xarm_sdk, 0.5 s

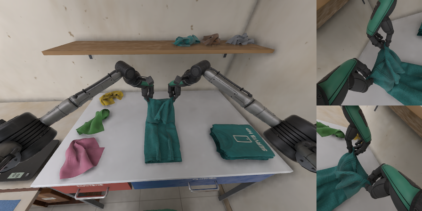R 592 -116 1020, 0 0 -100, 82 57 1, 0, tips 16 42 122, 19 58 125, 4 56 125, -13 52 122, -28 53 110. L 592 25 1017, -1 -1 -100, -81 58 0, 0, tips 17 -44 122, 20 -59 126, 4 -58 125, -13 -53 122, -28 -54 109. Base. Head -3 36. Camera 119 -5 1364, 77 -4 -64, -5 -100 0
right.set_servo_cartesian([592.2, -115.8, 1020.0, 179.7, 0.1, 124.7])
right.set_gripper_position(0)
right.move_thumb(15.6, 42.2, 122.2)
right.move_index(18.6, 57.6, 125.1)
right.move_middle(3.6, 56.1, 125.0)
right.move_ring(-12.9, 52.2, 122.1)
right.move_little(-28.0, 53.0, 109.6)
left.set_servo_cartesian([592.4, 25.0, 1017.2, 179.8, -0.9, -125.4])
left.set_gripper_position(0)
left.move_thumb(16.5, -43.6, 122.1)
left.move_index(20.0, -59.4, 125.5)
left.move_middle(4.2, -57.7, 125.2)
left.move_ring(-12.6, -52.6, 121.8)
left.move_little(-27.9, -53.9, 109.4)
base.move(0.0, 0.0, 0.0)
head.move(-3.0, 35.6)

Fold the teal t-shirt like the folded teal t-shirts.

right.set_servo_cartesian([556.5, -116.2, 1011.9, 179.7, 0.1, 125.9])
right.move_thumb(18.9, 65.4, 110.8)
right.move_index(19.5, 40.5, 118.2)
right.move_middle(4.2, 49.2, 121.4)
right.move_ring(-12.7, 52.1, 121.6)
right.move_little(-28.0, 52.9, 109.6)
left.set_servo_cartesian([555.4, 25.9, 1009.4, 180.0, -0.7, -126.1])
left.move_thumb(18.7, -66.2, 110.9)
left.move_index(19.6, -42.1, 118.2)
left.move_middle(4.6, -48.9, 121.3)
left.move_ring(-12.5, -52.6, 121.6)
left.move_little(-27.8, -54.8, 109.4)
base.move(0.1, 0.0, 0.0)
